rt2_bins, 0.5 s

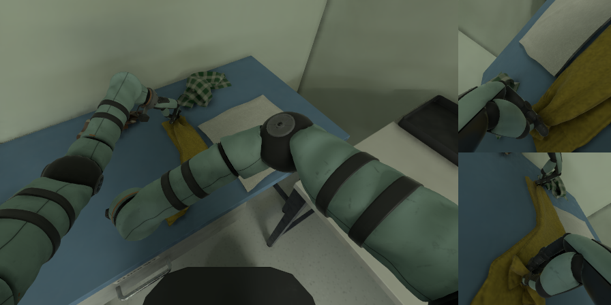R 355 153 820, 0 0 -100, 97 -25 0, 0, tips 14 35 103, 18 46 105, 7 45 105. L 652 196 820, 0 -1 -100, -59 81 -1, 0, tips 7 -47 100, 16 -26 97, 2 -49 109. Base. Head 0 48. Camera 133 2 1365, 57 0 -82, 0 -100 0

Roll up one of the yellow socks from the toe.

0 128 126 128 128 128 128 255 128 128 128 128 128 128 128 128 128 128 126 128 128 128 128 253 128 128 128 128 128 128 128 128 128 128 128 128 128 128
